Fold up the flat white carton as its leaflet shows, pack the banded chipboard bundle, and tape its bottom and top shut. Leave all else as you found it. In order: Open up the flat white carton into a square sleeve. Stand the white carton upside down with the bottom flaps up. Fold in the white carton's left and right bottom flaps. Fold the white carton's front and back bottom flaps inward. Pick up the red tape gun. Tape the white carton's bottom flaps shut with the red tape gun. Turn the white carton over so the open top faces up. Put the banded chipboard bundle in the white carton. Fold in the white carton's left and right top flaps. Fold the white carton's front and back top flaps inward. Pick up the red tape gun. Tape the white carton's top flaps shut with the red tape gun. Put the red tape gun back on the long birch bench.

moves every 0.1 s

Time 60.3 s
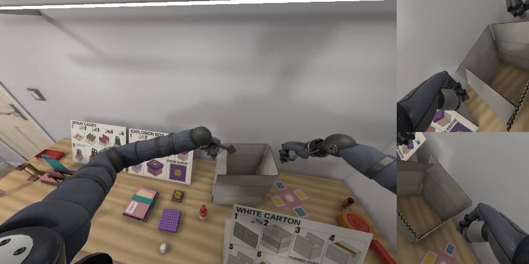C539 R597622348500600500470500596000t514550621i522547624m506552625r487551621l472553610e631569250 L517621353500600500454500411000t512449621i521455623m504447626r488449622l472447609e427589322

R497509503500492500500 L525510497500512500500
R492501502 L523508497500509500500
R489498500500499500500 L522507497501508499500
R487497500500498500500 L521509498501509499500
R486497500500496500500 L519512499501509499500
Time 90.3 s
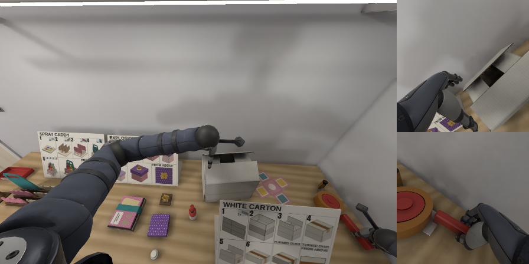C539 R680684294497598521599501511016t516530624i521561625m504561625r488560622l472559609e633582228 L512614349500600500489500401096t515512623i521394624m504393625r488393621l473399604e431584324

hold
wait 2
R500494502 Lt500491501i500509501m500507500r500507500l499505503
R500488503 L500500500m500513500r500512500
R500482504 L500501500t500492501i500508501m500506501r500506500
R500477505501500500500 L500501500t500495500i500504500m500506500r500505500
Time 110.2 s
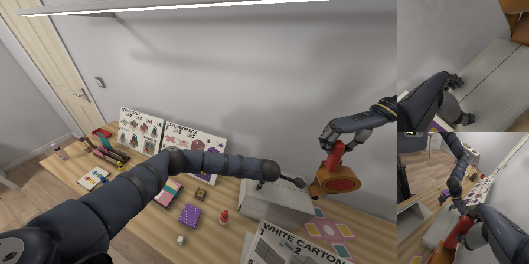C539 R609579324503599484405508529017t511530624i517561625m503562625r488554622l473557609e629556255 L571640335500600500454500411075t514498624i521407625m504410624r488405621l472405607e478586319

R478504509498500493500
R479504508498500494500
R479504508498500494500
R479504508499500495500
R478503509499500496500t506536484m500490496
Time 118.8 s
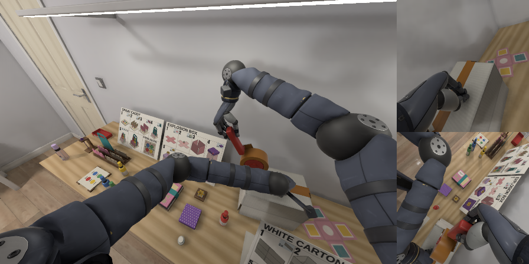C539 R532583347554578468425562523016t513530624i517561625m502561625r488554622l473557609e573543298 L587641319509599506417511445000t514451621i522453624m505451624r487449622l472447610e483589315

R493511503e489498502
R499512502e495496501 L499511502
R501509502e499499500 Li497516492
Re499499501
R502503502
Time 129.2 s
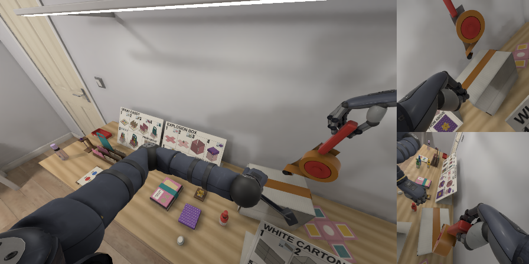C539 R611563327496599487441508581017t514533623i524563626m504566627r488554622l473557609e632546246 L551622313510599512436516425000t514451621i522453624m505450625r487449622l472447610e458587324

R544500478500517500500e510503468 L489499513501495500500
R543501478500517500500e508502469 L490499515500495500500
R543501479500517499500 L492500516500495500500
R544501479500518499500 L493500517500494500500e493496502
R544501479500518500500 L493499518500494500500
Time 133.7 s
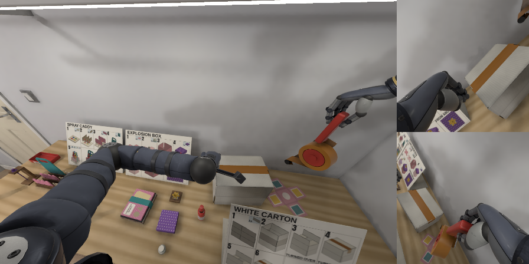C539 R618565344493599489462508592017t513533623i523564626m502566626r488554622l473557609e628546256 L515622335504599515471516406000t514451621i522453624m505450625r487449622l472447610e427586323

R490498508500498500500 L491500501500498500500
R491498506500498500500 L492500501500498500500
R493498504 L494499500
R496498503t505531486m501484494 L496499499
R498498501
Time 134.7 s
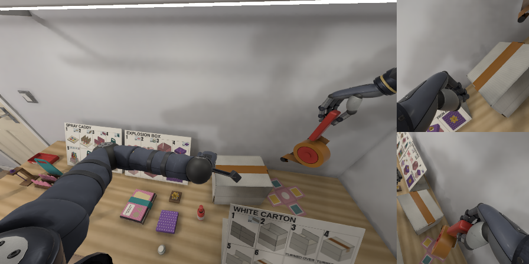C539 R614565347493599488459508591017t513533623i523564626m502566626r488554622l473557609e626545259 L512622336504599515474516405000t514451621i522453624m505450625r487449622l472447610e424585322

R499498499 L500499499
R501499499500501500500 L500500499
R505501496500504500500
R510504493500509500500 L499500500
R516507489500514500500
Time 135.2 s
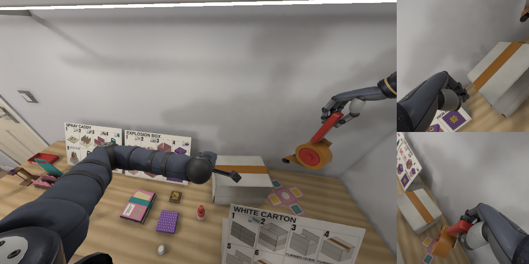C539 R617566346492599489465508593017t513533623i523564626m502566626r488554622l473557609e627546256 L512622336504599515473516405000t514451621i522453624m505450625r487449622l472447610e425585322

R520509487500517500500
R522510486500519499500
R522510486499519499500
R521510486499519500500
R521510487500519500500
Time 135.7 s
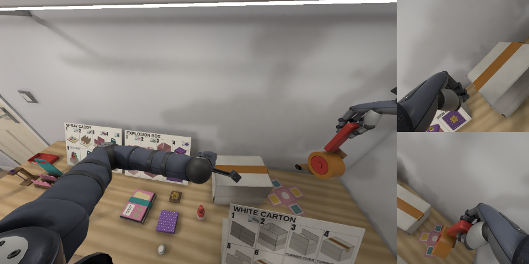C539 R629573338489599492503508600017t513533623i523564626m502566626r488554622l473557609e633550244 L512622336504599515473516405000t514451621i522453624m505450625r487449622l472447610e424585322

R521510487500518500500
R522510486500518500500
R522510486499519499500
R521510487499519499500
R520511489500518500500e503500486
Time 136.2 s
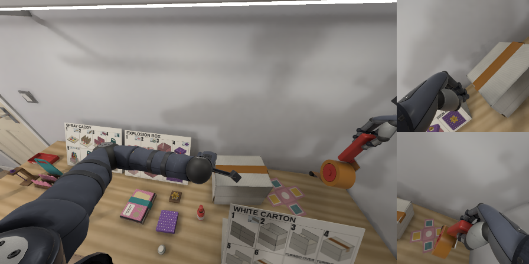C539 R642580332487599496537509592017t513533623i523564626m502566626r488554622l473557609e636552235 L512622336504599515473516405000t514451621i522453624m505450625r487449622l472447610e424585322

R521512491500518500500
R521513494502519500500
R520515496504519501500
R520516499505518501500
R519517500505518501500
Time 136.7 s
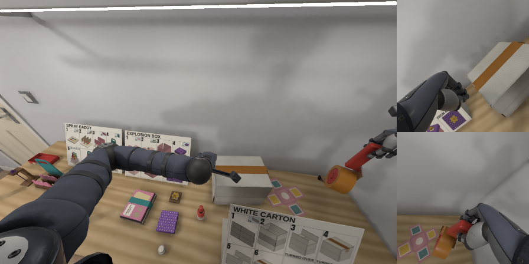C539 R653590330485599507567505575017t513533623i523564626m502566626r488554622l473557609e637555229 L512623336504599515473516405000t514451621i522453624m505450625r487449622l472447610e424585322

R519517502505518501500
R519518503505517501500
R518518503505518502500
R518517503506518502500
R518517503506518501500
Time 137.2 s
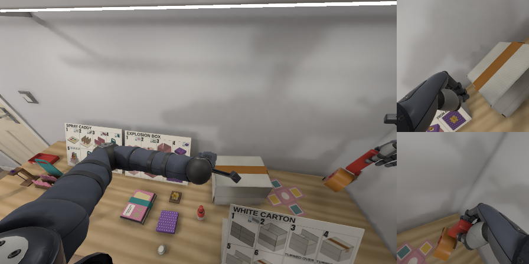C539 R664600333487597521587501548017t513533623i523563626m502566626r488554622l473557609e637558229 L512623336504599515473516405000t514451621i522453624m505450625r487449622l472447610e424585322

R517518503505518501500
R515518502505518501500
R512519501505516501500e499504504
R510523500503510501500e499504504
R508528499e499507504
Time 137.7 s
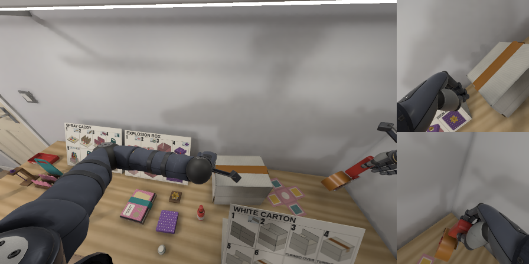C539 R671612334492595531597501524017t513533623i523563626m502566626r488554622l473557609e636560233 L512622336504599515473516405000t514451621i522453624m505450625r487449622l472447610e424585322

R505530496e499508499
R503528491e500507493
R504517480e502503482
R506507470t506531487e504498474
R507502467500500499500
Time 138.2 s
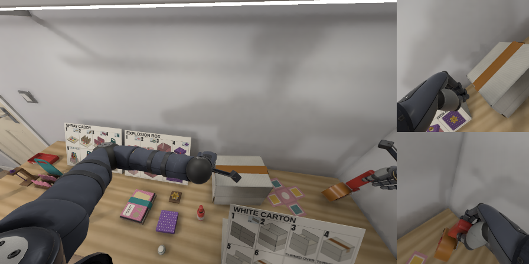C539 R674623324492595531597500524017t513533623i523563626m502565626r488554622l473557609e637563227 L512622336504599515473516405000t514451621i522453624m505450625r487449622l472447610e424585322

R507503466499500499500
R507505467498500500500
R507507469498500500500
R507508469498500500500
R507509469498500500500
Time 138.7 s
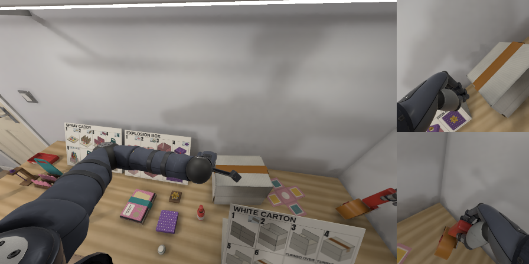C539 R679627307493596528597500524017t513532624i523563626m502565626r488554622l473557609e637561213 L512622336504599515473516405000t514451621i522453624m505450625r487449622l472447610e424585322

R507512469497500500500
R507515470497500500500
R507519471497500500500t506534485i497482493
R506521473
R505520477
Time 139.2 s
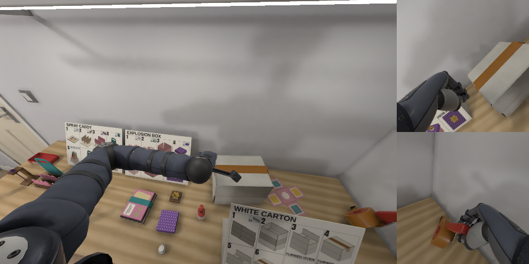C539 R683634293496596527597497525018t512531624i523563626m502566626r488554622l473557609e637559204 L513622336504599515473516405000t514451621i522453624m505450625r487449622l472447610e425585323

R504517483
R502513492496500503500t507533485i498479492
hold
L501500501
hold
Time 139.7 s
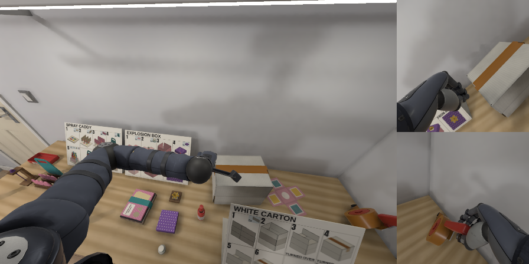C539 R684636290497596526597497525018t513531624i523564625m502565626r488554622l473557609e636558201 L512622336504599515474516405000t514451621i522453624m505450625r487449622l472447610e425585323

R499507499t505530488i497481494m501487495
R500511496t504526491i498483495m501488496r500501500
R501517491496500504500t504522493i498485496m502490497
R502522487496500503500t503519494i497485496m502492497
R503525484496500503500t504515496i496484496m501499500r500499499
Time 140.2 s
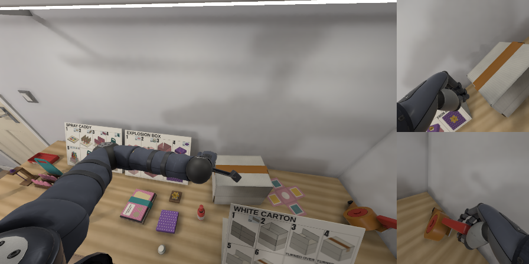C539 R685641285496597525597497525015t513534623i525569627m503559624r488555622l473557609e636558201 L512622336504599515473516405000t514451621i522453624m505450625r487449622l472447610e425585323

R503527483496500503500t504513497l500501500
R503529484496500503500t504512497m501500500
R503530487496500502500i497482495m501501500
R502530489496500502500t501513496
R501529490l500501500
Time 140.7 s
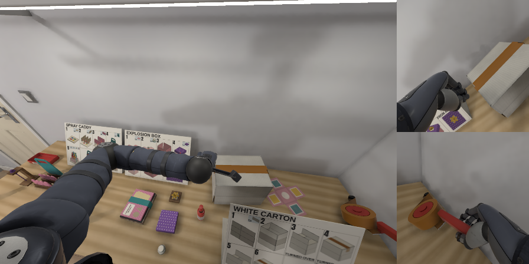C539 R687654277497597522597498524018t516533624i524570627m504560625r488554621l473558609e636560202 L512622336504599515473516405000t514451621i522453624m505450625r487449622l472447610e424585323

R501528490497499502500
R500528491t500513497
R500527493497500501500t500513496i497483496m500498499
R500528494497500501500l500501500
R500528495e500512515
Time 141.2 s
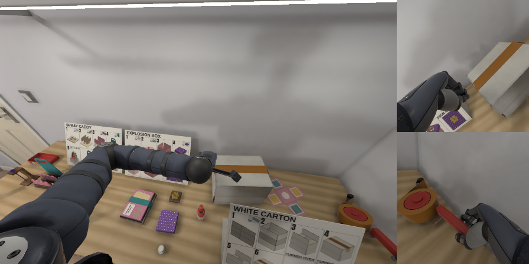C539 R688671273496598519597500524020t515530624i523567627m503562625r488554621l473559609e636566208 L512622336504599515473516405000t514451621i522453624m505450625r487449622l472447610e424585323

R500528495498499501500i498483495m500498499e500513517
R501526496
R500521496498500500500
R499515497t500517495m500499500l499501500
R499507499
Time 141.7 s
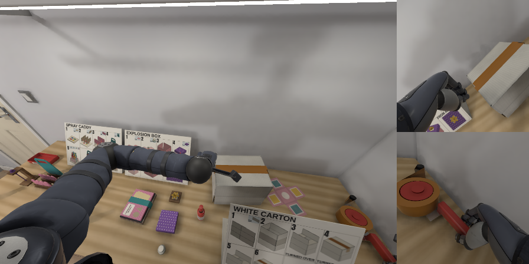C539 R688682271496598517597500524019t515529625i522566626m503561625r488554621l473560609e635574215 L512622336504599515473516405000t514451621i522453624m505450625r487449622l472447610e424585322

hold
R499499500
Rt499517495r500499500
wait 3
R500500500t498517495
hold
hold
R499499500500499500500t498516495i499485496
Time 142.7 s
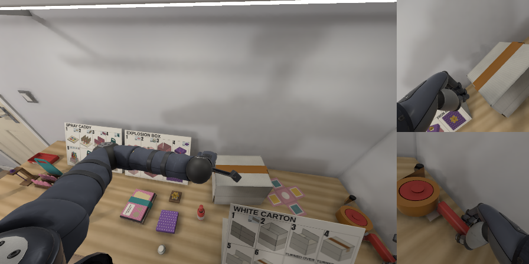C539 R688683271496598517597500524019t515529625i522566626m503561625r487554621l472561609e635574215 L512622336504599515473516405000t514451621i522453624m505450625r487449622l472447610e424585323

Rt499508498i500493498
R499500500t500499500i500501500m500501500r500501500
Rt500498500i500502500m500502500r500502500l500502500
Rt500497500i500503500m500503500r500503500l500503500
Rt500497500i500503500m500504500r500504500l500505500
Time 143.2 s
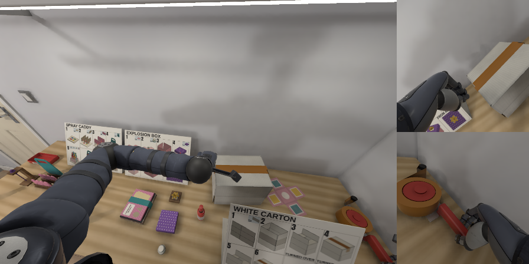C539 R688683271496598517597500525024t515527625i522569626m503563625r487556621l472563609e635574215 L512622336504599515473516405000t514451621i522453624m505450625r487449622l472447610e424585323

Rt500493500i500507499m500510500r500509500l500511500
Rt500487500i500512499m500515500r500521500l500513501
Rt500489500i499509499m501513500l501512500
Ri499504500r500514500l500508500
Rl500506500
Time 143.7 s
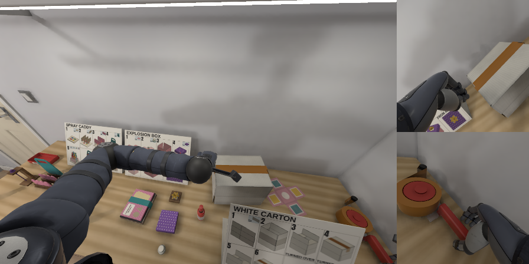C539 R688683271495598517597500525051t515514625i521580625m504579625r487578621l473579609e636574215 L512622336504599515473516405000t514451621i522453624m505450625r487449622l472447610e425585323

hold
hold
Rt500501500
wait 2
R500488500t500506500i500495500m500495500r500495500l500496500
R500475500t500505500 L499501501500499499500
R500462500t500505500i500495500m500495500r500495500l500496500 L498501502500498498500
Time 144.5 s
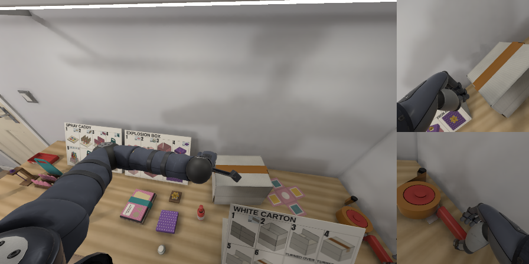C539 R688679271496598517597500525046t515517625i521577626m504577625r487577621l473580609e636570212 L512622336504599515474516405000t514451621i522453624m505450625r487449622l472447610e424585322

R499452500t500505500i500494500m500495500r500495500l500496500 L498502502500498498500
R499447500t500505500i500494500m500495500r500495500l500496500 L498502502500498498500
R499447501t500505500i500494500m500495500r500495500l500496500 L498502503500498498500
R500448501t500505500i500494500m500495500r500496500l500495500 L499501503500498498500
R499448501t500506500i500494500m500495500r500496500 L499502503500498498500
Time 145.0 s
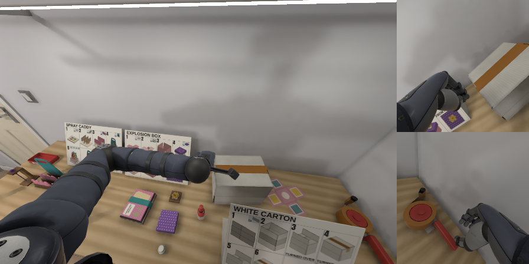C539 R688650271496598517597500524029t515524625i521568626m504569625r487569621l473573609e635558198 L512623338507599515478517404000t514451621i522453624m505450625r487449622l472447610e423586322

R497449504t500506500i500494500m500495500r500496500l500495500 L499502502500498499500
R493453510499498500500t500506500i500494500m500495500r500496500l500495500 L499502502500498499500
R485467523499492499500t500505500i500494500m500495500r500496500l500495500 L499502503500498498500
R477482535498486497500t500506500i500494500m500495500r500496500l500495500 L498502504500498498500
R472492542498484497500t500506500i500493500m500495500r500496500l500495500 L499502504500498498500
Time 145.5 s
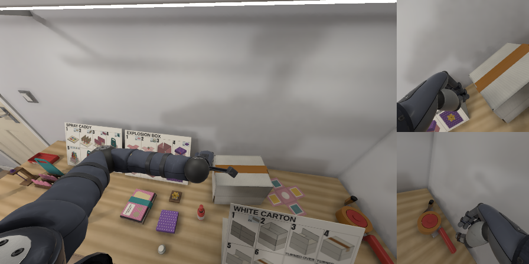C539 R683630278496599516595499532013t515532625i521559626m504562625r487563621l473566609e634554193 L511624339510598516482517403000t514451621i522453624m505450625r487449622l472447610e422587321

R471495544498484497500t500506500i500493500m500495500r500496500l500495500 L499502503500498498500
R471495545498483497500t500506500i500494500m500495500r500496500l500495500 L499502502500498498500
R470495544498483496500t500506500m500495500r500495500l500495500 L498502502500498498500
R469495543498484496500t500505499m500494500r500495500l500495500 L498502503500498498500
R469495544498484497500t500507498i500497499m500499499r500493500l500494500e505506529 L498502503500498498500
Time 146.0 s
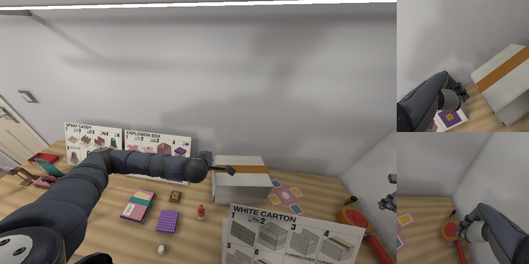C539 R666626304499600510578495562000t515540625i521551626m504553626r487556621l473558609e637559206 L511625340513598516487518402000t514451621i522453624m505450625r487449622l472447610e421588320

R470495544498484497500t501515494i500493497m500498498 L499502503500498498500
R470495544499483497500t503524489i499487494m500496497 L499502503499498498500
R468496542498483497500t506537479i498480490m501491496 L499502502499498498500
R467496540499483497500t505530484i498484492m501494497 L499501502500498498500
R462499533501484499500t506529485 L499502502
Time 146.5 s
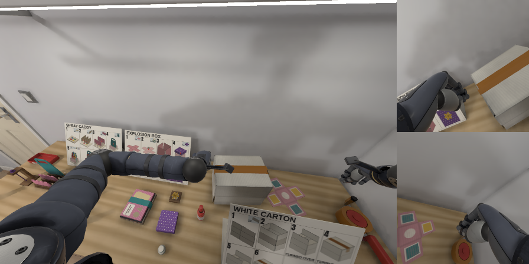C539 R650624325502600506557494582000t513546623i521550625m505552624r487551621l473553609e637563224 L510626342516598516491517402000t514451621i522453624m505450625r487449622l472447610e419590319

R458501525503484502500t507532481i498480489m500492495 L498502502500498498500
R454503518504483504500e499500509 L498502502500498498500
R452504513505483505500 L499501502500498498500
R452504512506484506500i498479490m500491496 L499502503500498498500
R452506512505484506500t507530482 L498502503500498498500
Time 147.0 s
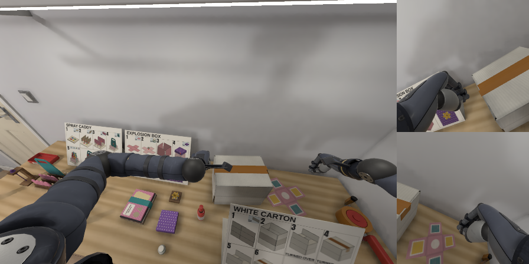C539 R623626338493599513526489596000t513548622i521551625m504553624r487551621l473553609e636565230 L510627343519597516495517402000t514451621i522453624m505450625r487449622l472447610e419591318

R452505513505484506500 L498502503500498498500
R452505513505484506500 L499502503500498498500
R462504510504487504500 L499501502500498499500
R473503507503491503500 L499500501
R486502503501495502500 L500500500
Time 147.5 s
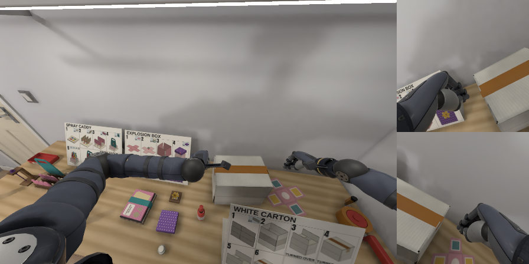C539 R601628344480597517502483599000t513549622i521551626m503552624r487551621l473553609e635569237 L509628345521596517499517402000t514451621i522453624m505450625r487449622l472447610e418591317

R496500501
hold
hold
R499506500497500501500 L500507500502500499500
R498514500493500502500e497499512 L499515499504501497500
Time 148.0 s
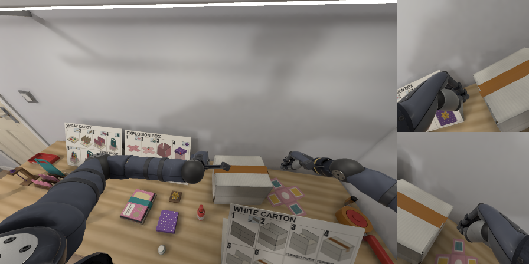C539 R599630344478597514501486599000t513549622i521551626m503552624r487551621l473553609e634569238 L509630345522596519499519402000t514451621i522453624m505450625r487449622l472447610e418592317

R496523501489500504500 L498523498506501496500e492510491
R496528501486500504500 L499528499508501496500e493513489
R495531501484501504500 L499532499509502496500e494516487
R496532501485501505500 L499533498509502495500e494517486
R496535500488501505500 L500535498508502495500e496517486
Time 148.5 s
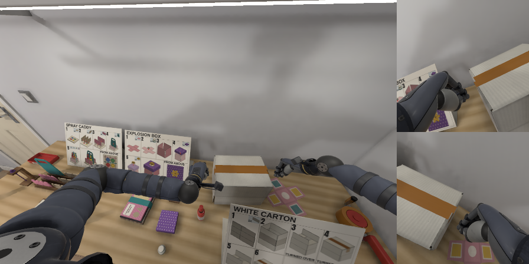C539 R597646343470595489502513599000t513549622i521551626m503552624r487551621l473553609e630572249 L509646344530590532498534406000t514451621i522453624m505450625r487449622l472447610e414599310

R495538500492501505500 L501539499506502494500e499518486
R495543500497501506500 L503543499505502494500e502519486
R496546500501501507500 L504545499503502494500e504519486
R497538499502501505500 L504538499502502495500e505515489
R498527499502501503500 L502528499501502496500e504510492
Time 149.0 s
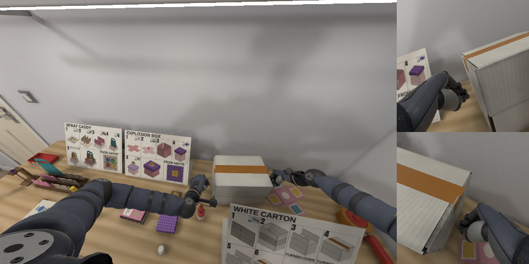C539 R594668343460590486502516599000t513549622i521551626m503552624r487551621l473553609e623585255 L511668344540584536498540409000t514451621i522453624m505450625r487449622l472447610e415609303

R499514500 L501514499
hold
R499499500500500500500
R500499500
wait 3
L500500501
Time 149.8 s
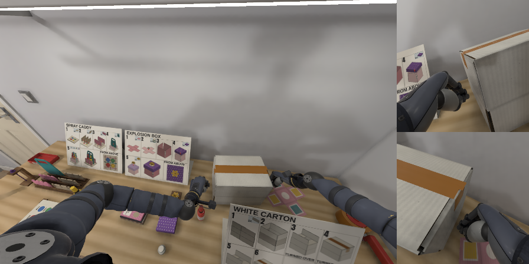C539 R594670343459590486502516599000t513549622i521551626m503552624r487551621l473553609e622588255 L511670344541584536498540409000t514451621i522453624m505450625r487449622l472447610e416611302

L500500502
hold
hold
hold
R497500500 L503499500
R494500500 L506499499
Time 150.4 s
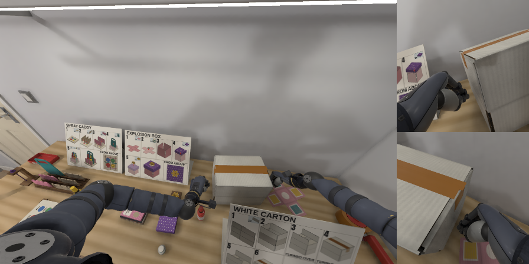C539 R593670343459590486502516599000t513549622i521551626m503552624r487551621l473553609e622588255 L512670345541584536498540409000t514451621i522453624m505450625r487449622l472447610e417611303

R490499500 L509500499
R489498500 L511499499
R491493498 L509493498
R494486495 L505486496
R495478493 L504478493e498494505
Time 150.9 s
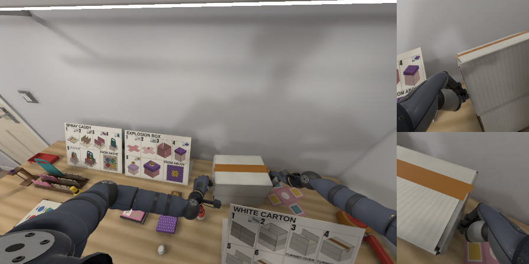C539 R589667342460591487502516599000t512549622i521551626m503552624r487551621l473553609e623585254 L515667344541584536498540409000t514451621i521453624m505450625r487449622l472447610e419611303

R495474492 L503473491e496492506
R496473492499500501500 L503472491499501499500e496492506
R496472494498500501500 L503472492498501499500e496492506
R496474496496499501500 L503473495496501499500e496491507
R495478498493499501500 L502477498494501500500e497489508
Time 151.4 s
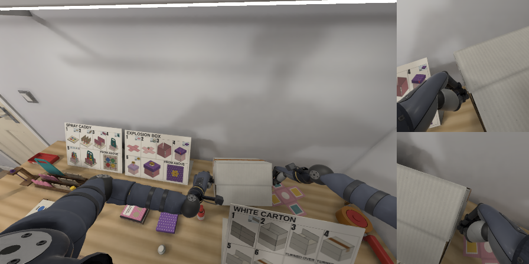C539 R589653339460590484503518598000t512549622i521550625m503552625r487551621l473553609e628577250 L516653340541585534498538407000t513451621i521453624m505450625r487449622l472447610e416606306

R495486501488500502500 L502485503489501500500e497486509
R494494505484501502500 L501492507484502500500e497483511
R494499506482501501500 L501496509482503500500
R494500507482501501500 L501498510482503500500
R495501508483502501500 L501499511483502500500
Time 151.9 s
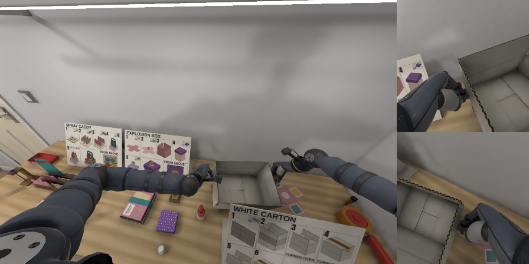C539 R589649340458583464504542591000t512549622i521550625m503552625r487551621l473553609e623575261 L515649343540591512496514401000t513451621i521453624m505450625r487449622l472447610e414598311

R495503509485501501500 L502500511485502500500
R496507512491500501500 L503504514490501499500
R496510517497500501500 L503509517
R497512519501500501500 L504511519501501499500
R497513519503500501500 L504511519504501499500e507502502
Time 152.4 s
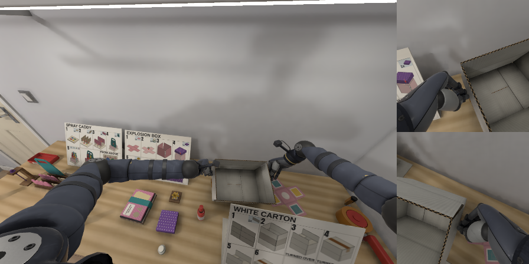C539 R588653347456576451506557582000t512549622i521549625m503552625r487551621l473553609e611579274 L515653351540591495494497400000t513451621i521453624m505450625r487449622l472447610e415595314

R497512520504500500500i498481490 L504511518505500499500e508503502
R497512520505499500500 L504512518505500499500
R497513519506499500500 L504514517506501499500
R497515517507500500500i498483491 L504514515507501499500
R497515513507500500500 L504514511506500499500
